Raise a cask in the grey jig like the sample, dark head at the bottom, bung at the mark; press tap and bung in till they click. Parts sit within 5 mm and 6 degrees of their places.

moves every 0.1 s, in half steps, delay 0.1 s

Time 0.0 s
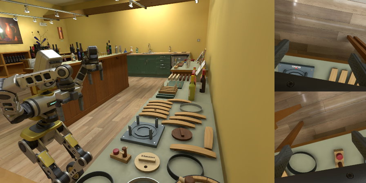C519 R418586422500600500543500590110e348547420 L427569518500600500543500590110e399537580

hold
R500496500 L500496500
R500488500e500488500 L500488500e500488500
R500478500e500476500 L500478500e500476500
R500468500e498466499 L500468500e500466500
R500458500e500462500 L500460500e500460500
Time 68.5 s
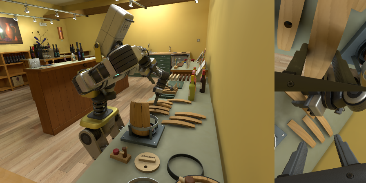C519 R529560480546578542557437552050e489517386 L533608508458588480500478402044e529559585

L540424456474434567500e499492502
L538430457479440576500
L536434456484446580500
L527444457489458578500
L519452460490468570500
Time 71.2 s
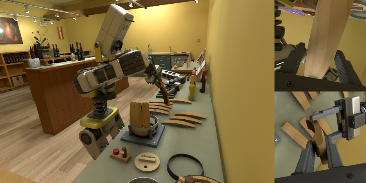C519 R537572487547578543556437553021e496522393 L542587491428524435567500426070e533565579

hold
L502498501
R498498499499502502500 L511496511
R492498499498502506500 L522492520
R478492500491492511500 L534484527500500496500
R461486501482480516500 L540480528501502487500
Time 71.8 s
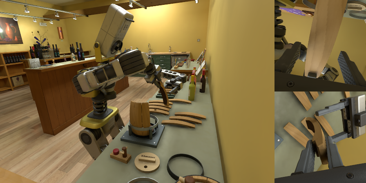C519 R534571486540582540558443558021e496521394 L548585496429526435567499426070e533564579

R438484509474458520500 L533494510502508468500e515480489
R417486517473438519500 L523514486505514448500
R402490515472422514500 L520540469507524427500
R397494507472412510500 L525560461511534413500
R398496494476408505500 L529572458516544411500
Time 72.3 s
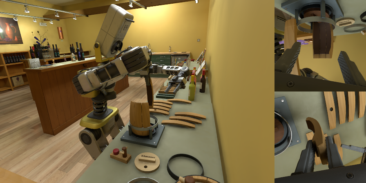C519 R512568489507595532519468593021e499520400 L554592491442564449544472415070e538560574

R401498482482406501500 L530578459519550413490e536488446
R407500469488402497500 L532580461526556418500
R411502458493402497500 L532580466531558426500
R420502447496402498500 L528574469532552440500
R429502436498402499500e499532476 L523566475528542453500
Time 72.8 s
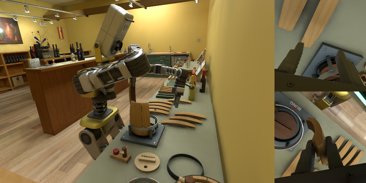C519 R486568478485598516431478569021e501526400 L562614480489599492473489404060e547560556

R444500422499400502500 L517550485520528469500
R460500416499402502500 L509536493511516483500
R485502422500412500500e487528464 L503520497
R508502434498426499500e478496465
R520500457498446499500e478478471
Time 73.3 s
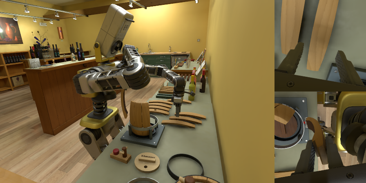C519 R479568460478597501403478503021e498533390 L564621479500600500462500407060e549561549

R522498479500466500500e485478485 L502500501500500500500
R514500493500484500500e492486492 L502500501
R505500498 L500500500
hold
hold
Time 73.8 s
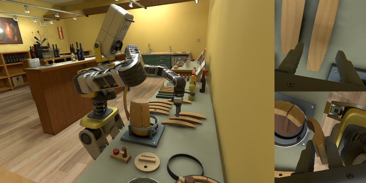C519 R482568457478597497403478488021e496530388 L564621479500600500462500407060e549561549

R508500501 L500512500
R514504502 L499524502
R517518501 L499544502
R519532501501500498500 L500560500
R515544500 L500560500
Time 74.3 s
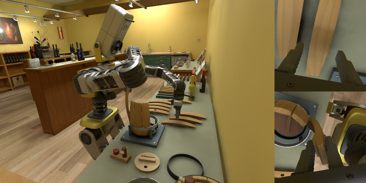C519 R486572457478598497403478488021e497533388 L564630479500600500462500407060e548565549

R509550499 L500550500
R505552498 L500536500
R506550496 L500522500
R506544496 L500510500
R504536495 L500502500500500500460
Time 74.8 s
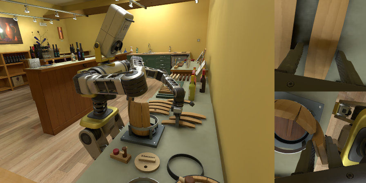C519 R488586456479598497403478488021e497541387 L564639479500600500462500407060e547569548

R503530497 L500500500500500500460
R503524499499500502500 L500500500500500500460
R503516499 L500500500500500500490
R500510500 L500500500500500500490
R500506500 L500500500500500500490
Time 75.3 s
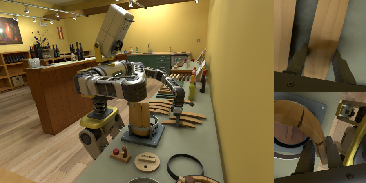C519 R489591456478598497403478488021e497545386 L564639479500600500462500407044e547569548

R500504500500500500515 L500496500
L500484500
L502466501
L500450500
L497436503499498502500e506466511
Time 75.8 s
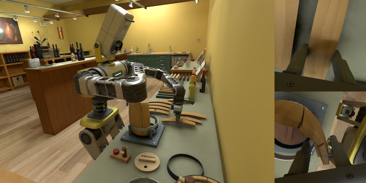C519 R489592456478598497403478488036e497546386 L564630479500600500462500407044e548567549

L490424509493488510500
R500496500 L479416515484478522500
R504484502 L465416520472462540500
R508466501 L458416523466446560500
R514442504 L453422524467440573500
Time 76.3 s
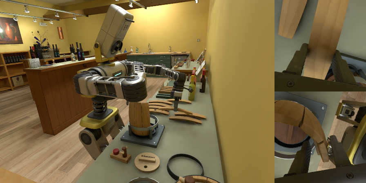C519 R489588456478598497403478488036e497544386 L557610483475594478493476403044e545561562

R519424506503498499500e499448508 L452426521470442581500
R532424516508490490500e494434508 L453430519475446589500
R549432527514480482514e496442514 L454434517480454594500
R571436543520468469500e504462521 L454442511485464591500
R591438558525460461500e511478526 L456450506491474583500
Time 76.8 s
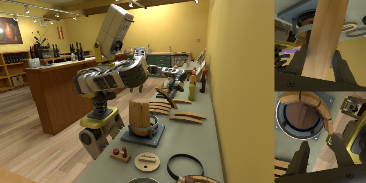C519 R504567464495600507405498468050e497530390 L543591488432541439561485422044e535564577

R601442564524456454500 L461466499495484563500
R605446566522454448500 L468482493496492540500
R594458559518460453500 L480492491498498521500
R577472548513468460500 L491498496
R553488533507480473500
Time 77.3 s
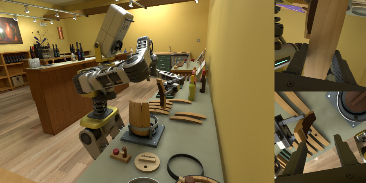C519 R528556479528592526430538440050e501529397 L538587487427521434567501426044e532566579

R530500521504490484500
R513506510
R504504502
hold
hold
R505510504
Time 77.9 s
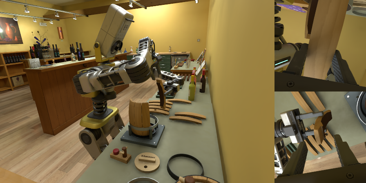C519 R530556481531591528433542439050e501530398 L538587487427521435567500426044e532566579

R510522507
R516540513
R519554517502502501500
R519552517
R514540513500500500500
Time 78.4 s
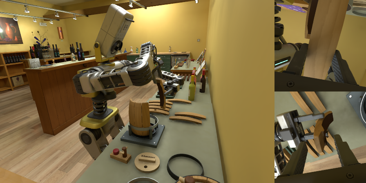C519 R534566484531591529432542440050e504536400 L538587487427521435567500426044e532566579

R508522508
R501510503500500500460
R500502500500500500460
R500500500500500500460
hold
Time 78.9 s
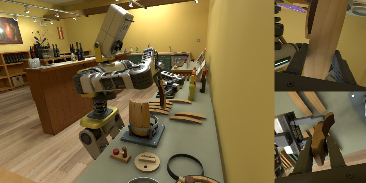C519 R535570485531591529432542440021e504537401 L538587487427521434567500426044e532566579

L500500500500500500526
hold
hold
hold
L502498501
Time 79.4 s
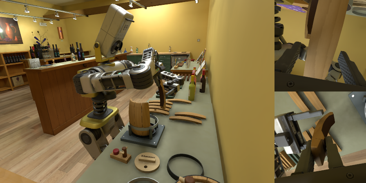C519 R535570485531591529432542440021e504537401 L538587487427521434567500426070e532566579

R496498498 L511496511
R494496493497500501500 L522492520
R495494476493510506500 L537486531500500496500
R497492455488526512500e491474490 L546482535501502487500e507480499
R504492430489550517500e486472481 L546494519502506468500
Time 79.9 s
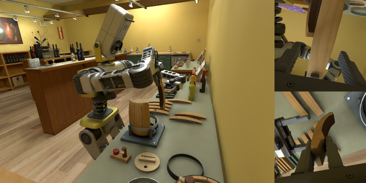C519 R534569480529593521425536444021e503534400 L545584493428524435567498425070e533564579

R507494412490570518500e481474473 L544514503503512447500
R503496401496584516500e476478464 L551538493505522426500
R497496399497592512500 L560556491509532412500
R487498401499596508500 L564568492514542410500
R479500406500598504500e465482455 L568574494519548413493e529486458
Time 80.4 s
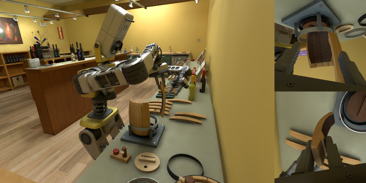C519 R533568452522597495405522523021e497529390 L562597493451576457526466410069e540561571

R466500416499596502500e457462458 L571578495524554417500
R455498431500588500500e458462465 L569578496530558424500
R451498462500572500500e474474480 L562574498532556435500
R456500490500552500500e484472497 L554568497530548450500
R472500504500528500500e491472507 L538558498523534466500
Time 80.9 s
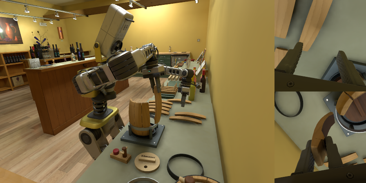C519 R522568440515597483439523576021e488521383 L578617491493600495464493407063e547560558

R486500507500512500500e495480507 L522544500515520480500
Re498488506 L511524500507510490500
hold
L499502502
hold
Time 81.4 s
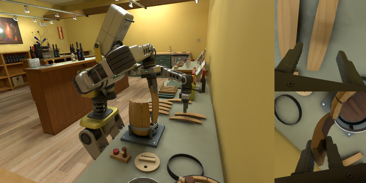C519 R521568441514597482441523578021e487518383 L580621492500600500458500409063e547561556

hold
hold
R498500506 L500512500502500501503
R493506512 L500526500
R489520515 L500544500500500500500
R490534513 L500558500
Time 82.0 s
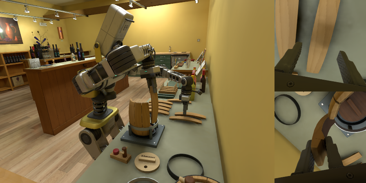C519 R520570443514597482441523578021e488518385 L580626492500600500458500409066e547563555

R492544510 L500560500
R493552506 L500550500
R492552503 L500534500
R493548501 L500522500
R494544500 L500510500
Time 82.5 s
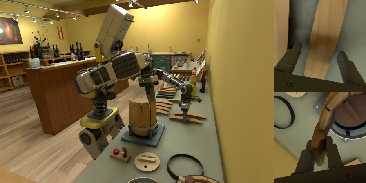C519 R518585444514597482441523578021e491524385 L580638492500600500458500409066e546568553

R494538500 L500504500500500500460
R496530500 L500500500500500500460
R497522501e504502506 L500500500500500500460
R499516502e503500503 L500500500500500500490
R499510502 L498500499500500500490
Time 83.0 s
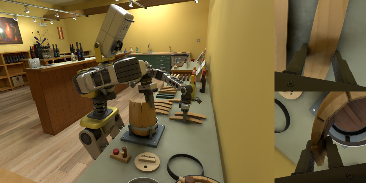C519 R517591445514597482441523578021e493527385 L580638492500600500458500409044e546568553

L498500499500500500490
R500502500498500499515 L500496500
L500484500
L500468500
L499450502
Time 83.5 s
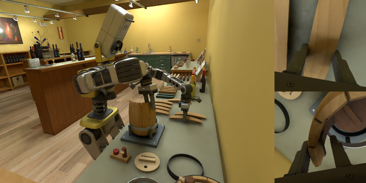C519 R517592445514597481441523577036e493528385 L580634492500600500458500409044e546567554

L495434502499498502500
L483422504494488508500
R500496500 L469416506487478516500e494468534
R497484503 L451412508478460532500e487470547
R495466507 L436410508471442548500
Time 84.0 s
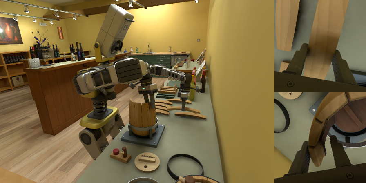C519 R516590445514597482441523577036e493527385 L572612493484598486482483403044e545560562

R493442510500496500500 L428414506471434564500
R493424517502492501500 L427422504476434572500
R498430525504476500500 L426428501482438579500
R508444534508456497500 L426434499487444583500
R518454545512434492500 L432444497492454581500
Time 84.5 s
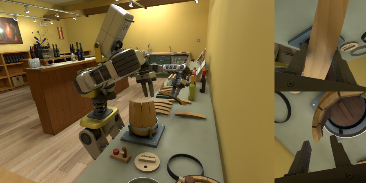C519 R516574450518598488428522566036e491520387 L554594494447570452546477414044e537560576

R523460553514416487514e499508493 L440458494496464572500e474504530
R526464561511406479500 L451476488498476551500e483502519
R527464565508404471500 L464492487499488532500
R528468566505404463500 L480498491500496515500
R529472564503408458500
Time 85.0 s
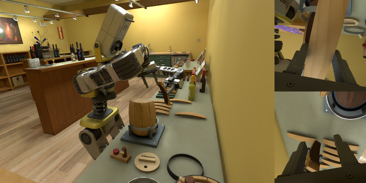C519 R523564467536591520408538494050e492525385 L542588492433544440567500426044e533561580

R527478559498418458500 L500500500500500500500
R525482554497432460500
R520492541498452469500
R514500528499470478500
R509502515498486488500
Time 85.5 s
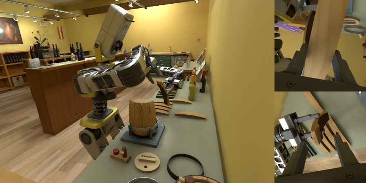C519 R529560480546578542441562449050e495531386 L542588492433544440567500426044e533561580

hold
hold
hold
R505510504
R513520510e506504507
R525534519
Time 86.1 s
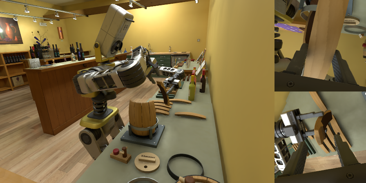C519 R531562481547578542443563447050e496532388 L542588492433544440567500426044e533561580

R529544525
R527544524
R521534517
R511518509
R505506504502500501460
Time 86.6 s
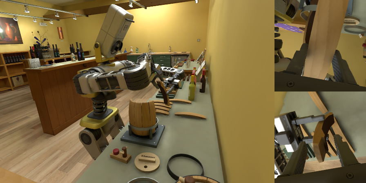C519 R537572486546578542442563447050e500536392 L542588492433544440567500426044e533561580

R501502503502500501460
R500500500500500500462
hold
L498500499500500500526
R500500500
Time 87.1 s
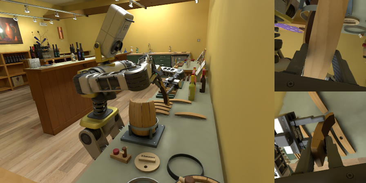C519 R537572486546578542442563448021e500537392 L542588492434544440567500426053e533561580

hold
hold
L502498501
R496498498 L511492509
R493496495497502503500 L522486520
R493492480489510511500 L530476532500502496500
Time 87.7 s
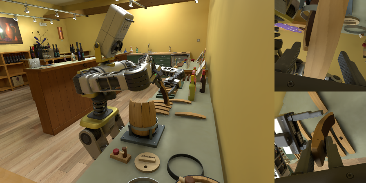C519 R537572486546578542442562448021e500536392 L544586493433544440567500426070e533561580

R495486461483520521500 L529470540500504489500
R499484436480540531500 L513488542502514475500
R501484416481560535500 L491516542503526456500
R499490404484576537500e486460496 L475546548505538441500
R494494400490586535500e482468486 L470564557508550434484
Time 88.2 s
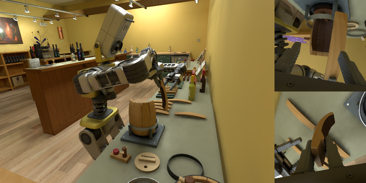C519 R536568471534593514413537467021e498526394 L547585504439561449554486417070e530557585

R488498406495586522500e478480475 L469578563513560434500
R482500419498582510500e474484469 L469586563516566437500
R472500449500564504500 L471588564521568446500
R464500478499544502500 L473586560524566454500
R473500497500522500500 L479578550521556465500
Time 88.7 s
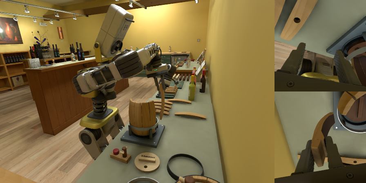C519 R531568451521597493408522532021e493522388 L538607521466593489488485402054e523555591

R488500502500508500500 L484566537518544477500
R497498501 L491546522512526488500
L496528509505512493500
L500514504
hold
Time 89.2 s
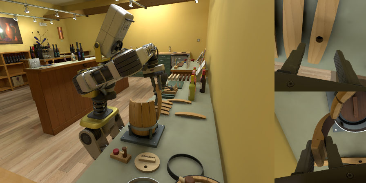C519 R528568451520598491410522538021e492521388 L535621528481598508459499409054e522557591

hold
hold
R493502501 L497510501
R488506503 L495524502
R484518506500502500500 L491544505502498501500
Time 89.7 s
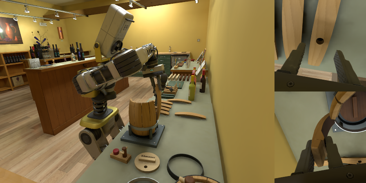C519 R527569451521597491410522538021e492521388 L535624528481598508460499409054e522558591

R482534506 L489558506
R486546503 L489558506
R491552501 L490548504e501508498
R494552500 L493534501e503502499
R494550498 L497520501
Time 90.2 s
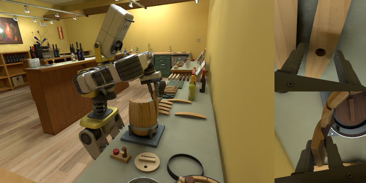C519 R524581452520597491410522538021e494527387 L532637529480598509460500408054e522561590

R493542497 L498510499
R493536497 L498504499500500500460
R496530498 L500500500500500500460
R498524499 L500500500500500500460
R497516501 L500500500500500500490
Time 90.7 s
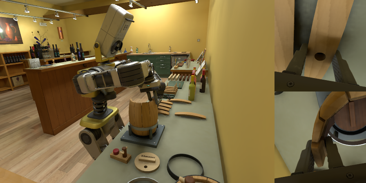C519 R522590451521597491410522539021e495532386 L532638529480598508460500408044e523561590

R497510501 L500500500500500500490
R498506499 L500500500500500500490
R500502500500500500515 L500496500
L500484500
L500468500
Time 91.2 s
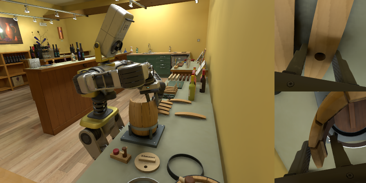C519 R522592451521597491410522538036e495533386 L532636529480598509460500408044e522561590

L501450498
L504436495498498499500
L511426483493488506500
R498498499 L518418468487476514500
R497486501 L523416451479458530500
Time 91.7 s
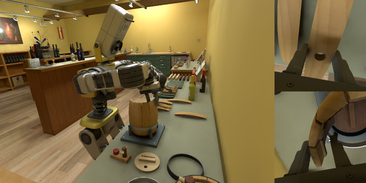C519 R522591451521597491410522538036e495532386 L535617524473596499473491404044e522556591

R495468502e494472504 L526416439472444545500
R489442506500498500500e490462502 L526420433472436556500
R487422510501494498500e488460503 L525424430475436563500
R494424519504478495500e488468502 L524430428479440571500
R506436533508460490514 L521434429483446577500
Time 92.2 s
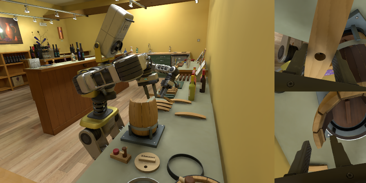C519 R520574455524597496407524528041e493524386 L542596506439564454541475412044e527558587

R514446549511438483500 L515442433486456579500
R521450563515422476500 L511452437490466574500e523522471
R525456569511414468500 L500468448494478556500
R527460570508414460500 L493482460496488535500
R522468566506426459500 L492492477499494517500
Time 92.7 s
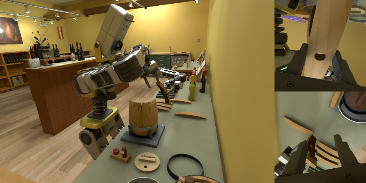C519 R526562472541586529421550465050e493527386 L543587492428525435567500426044e533564580

R522478557505440463500 L495498491500498506500
R518490540503460473500
R513500525501478483500
R506504511499492491500 L500498500
R503502503
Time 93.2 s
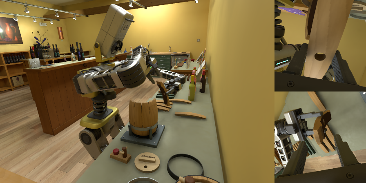C519 R530560480547578542442563447050e495531387 L542587491428524435567500426044e533564580

R500500500
hold
R500502500
R507508505502498501500
R513518510
R523534516e512512514
R529544523
